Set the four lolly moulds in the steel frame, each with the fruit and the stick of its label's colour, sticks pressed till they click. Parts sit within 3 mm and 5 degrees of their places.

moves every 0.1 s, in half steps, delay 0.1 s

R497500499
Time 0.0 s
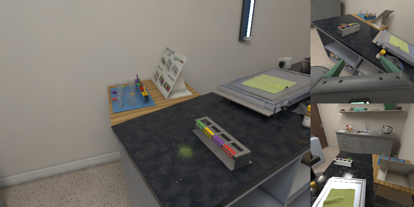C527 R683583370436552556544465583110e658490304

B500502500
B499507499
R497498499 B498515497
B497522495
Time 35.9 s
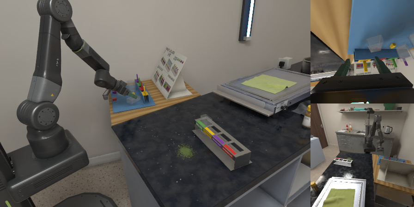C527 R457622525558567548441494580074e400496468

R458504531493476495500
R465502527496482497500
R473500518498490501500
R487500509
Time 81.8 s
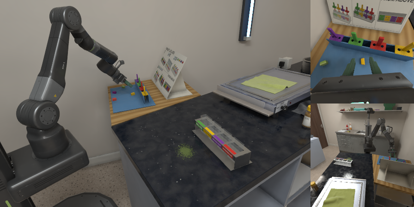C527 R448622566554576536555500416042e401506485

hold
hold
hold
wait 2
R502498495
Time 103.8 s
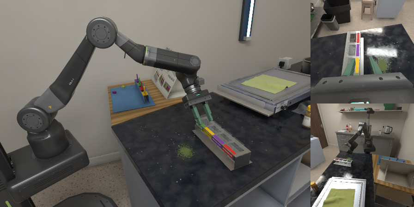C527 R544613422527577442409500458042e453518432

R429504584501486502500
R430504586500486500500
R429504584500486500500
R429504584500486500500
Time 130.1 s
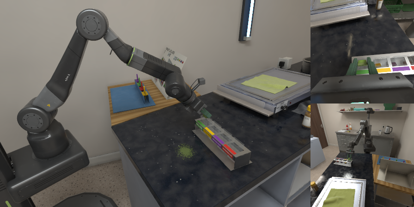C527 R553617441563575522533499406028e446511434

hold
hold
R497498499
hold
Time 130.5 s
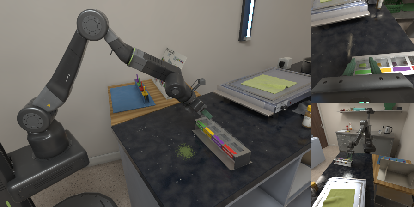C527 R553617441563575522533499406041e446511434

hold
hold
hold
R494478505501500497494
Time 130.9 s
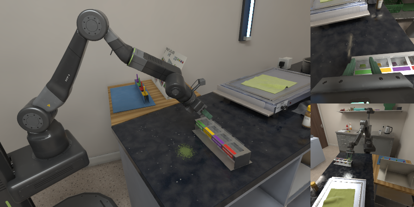C527 R553617441563575522533499406041e446511434

R486462516501498497500
R467464544504494498500
R448478572507490496500
R438486589514490493500
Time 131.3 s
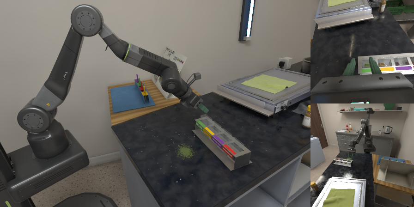C527 R548611448564573525536501407041e441507435

R436490590519492488500
R448492577516498487500
R456492563512502489500
R459494560510504488500
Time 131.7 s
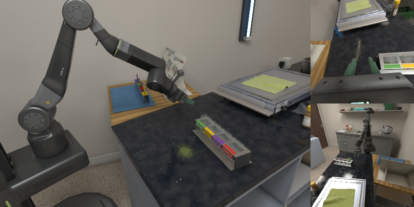C527 R536610466568564535539508408035e433502439

R451492566505508488500
R443494577497514490500
R440496579493516495500e468488537
R440498576490516498500
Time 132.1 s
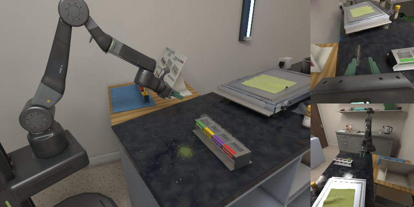C527 R525609482576558529532505406035e427499444

R440498574489512501500
R434498582490508503500
R433498584493506504500
R434498586496504505500
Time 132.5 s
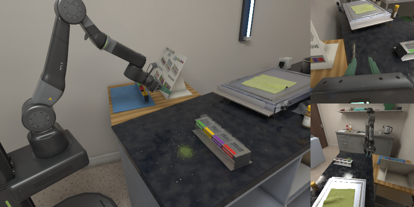C527 R511609499578561518524498403035e421498453

R434498586498504505500
R434498586498504505500
R433498587498502505500
R433498587498502505500
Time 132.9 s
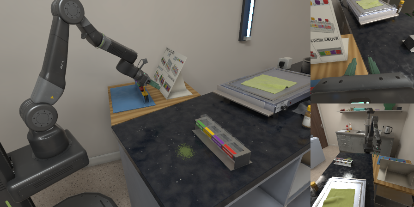C527 R497608519576564514521497402035e414498462

R434498586499502507500
R434500586500502509500
R433498587500500513500
R432498585501498515500
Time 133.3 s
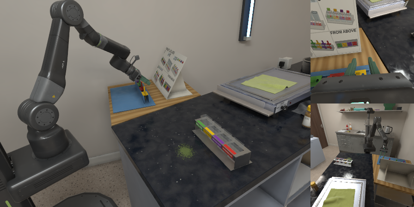C527 R482608538572568512519497402035e409501471

R440498579500496513500
R447500568500494509500
R460500553502494504500
R474496536503494501500
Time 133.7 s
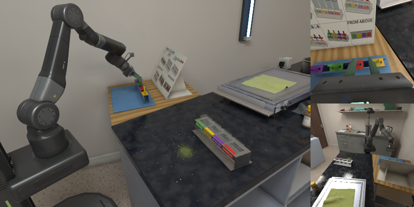C527 R469609555566574514522498403035e406504479

R485496519
R494498505
R497500499501498502500
hold
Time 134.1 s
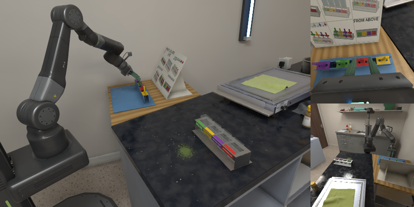C527 R466608559565574516524499403035e404505481

R501498497
hold
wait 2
R502498495
hold
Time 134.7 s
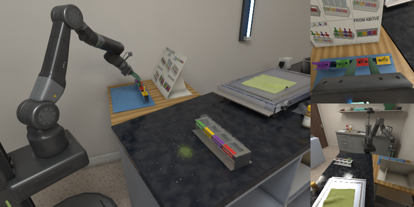C527 R467608559564575516525500403035e405505481

hold
hold
R513524500
R527548504502500499500
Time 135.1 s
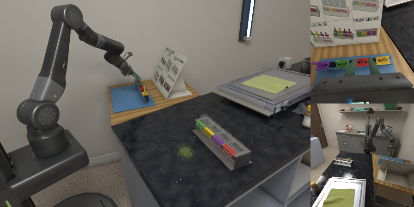C527 R467609559564575516525500403035e405504480

R526558502
R512552498
R503540496
R499526498
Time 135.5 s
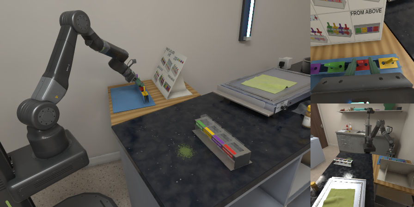C527 R472621559565574517525500403035e410511486

R499512498
hold
hold
R499498498500500500464
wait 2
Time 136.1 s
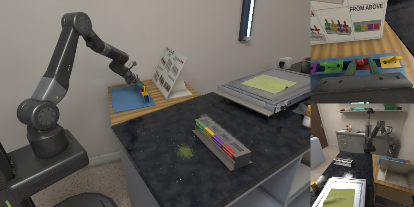C527 R471624559565574517525500403035e410513488

hold
hold
hold
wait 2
R501466497
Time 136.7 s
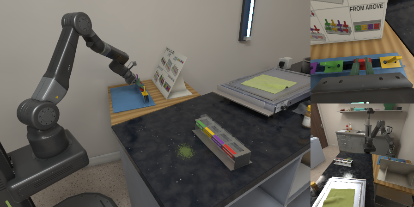C527 R471624559565574517525500403015e410513488

R501436497
R498430496
R500436496502500499500
R508430489506500495500
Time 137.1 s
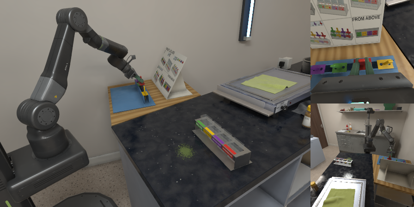C527 R471612559565574517525500403015e408508483

R517422476509502491500
R530428450510504488500
R545440427509504486500
R553458411506504486500
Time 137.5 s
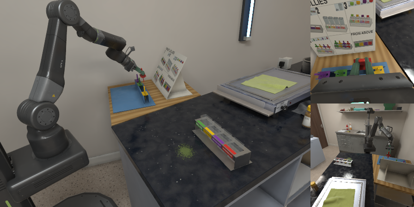C527 R477597552570568520523505403015e405500473

R557474405503502485500
R558486404502502486500
R558492404501500488500
R557494405502500490500
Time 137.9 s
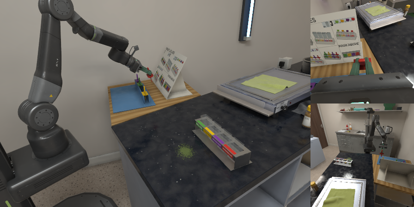C527 R490592531577560521523505403015e405494461

R554496404502500490500
R555496406502498490500
R557496405503498492500
R557496405503498494500
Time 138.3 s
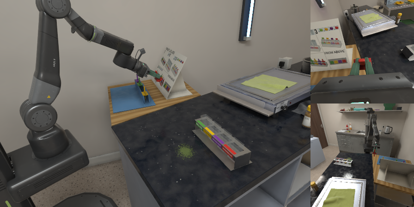C527 R502591511581554523525505403015e407492452

R555496406504496495500
R553498407505494497500
R553498407508492498500
R554498409509490500500
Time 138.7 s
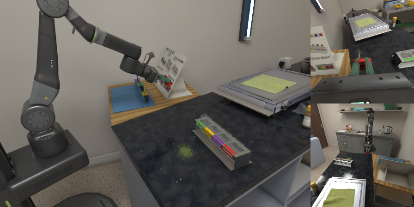C527 R515591490581551529529508405015e411491443

R554498409507490501500
R554498409505490502500
R551498408503490505500
R551500408501492506500
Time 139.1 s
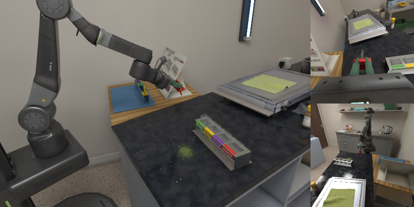C527 R527591470577550538537514408015e417492435

R553500407498494505500
R553500407495494507500
R552500405493496508500
R552500405491498509500
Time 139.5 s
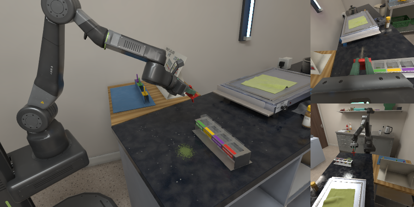C527 R539591449572556542541514410015e425496428

R552500405489498508500
R552502405485500510500
R550502406485500510500
R550500406485502510500
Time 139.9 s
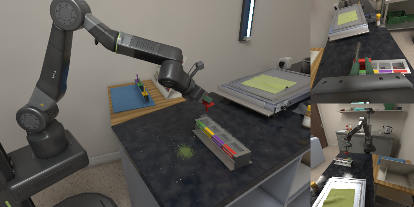C527 R551592428567565537541509409015e434501421

R553500402484504508500
R554500404485508506500
R551504408488508504500
R543510421494508501500
